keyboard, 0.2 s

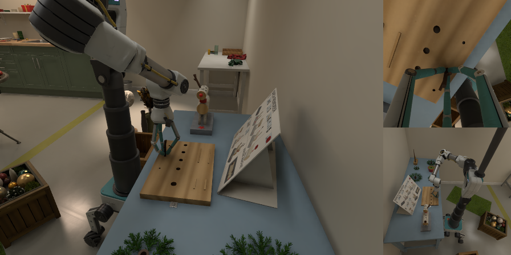R -106 491 721, 0 100 0, -99 0 14, 6, tips 0 -11 199, 7 4 198, -8 5 198. Base. Camera 511, 0 46 89, 100 -1 0

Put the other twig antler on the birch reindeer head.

> d1 r15 w1 x6 index 1 1 1
